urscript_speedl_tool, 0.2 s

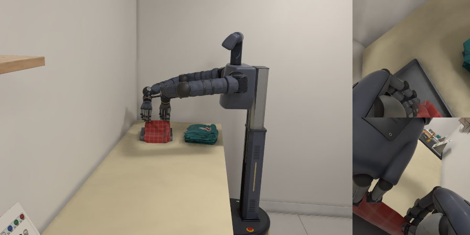R -173 593 2256, 0 98 -17, 3 -17 -98, 0, tips 18 42 123, 21 57 126, 4 55 125, -12 50 121, -27 52 109. L -45 592 2259, 1 98 -17, 4 -17 -98, 0, tips 16 -45 122, 23 -56 126, 4 -54 125, -12 -50 122, -28 -51 110. Base. Camera 726, 1 24 97, 100 -3 0

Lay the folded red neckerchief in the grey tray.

speedl(in_tool([0.000, -0.063, 0.033, -0.09, 0.02, 0.00]), a=5) # right
rq_move(255) # right
set_thumb([0.000, 0.000, 0.000]) # right
set_index([0.000, 0.000, 0.000]) # right
set_middle([0.000, 0.000, 0.000]) # right
set_ring([0.000, 0.000, 0.000]) # right
set_little([0.000, 0.000, 0.000]) # right
speedl(in_tool([0.004, -0.064, 0.036, -0.10, -0.01, 0.00]), a=5) # left
rq_move(255) # left
set_thumb([0.000, 0.000, 0.000]) # left
set_index([0.000, 0.000, 0.000]) # left
set_middle([0.000, 0.000, 0.000]) # left
set_ring([0.000, 0.000, 0.000]) # left
set_little([0.000, 0.000, 0.000]) # left
set_base([0.000, 0.000, 0.00])
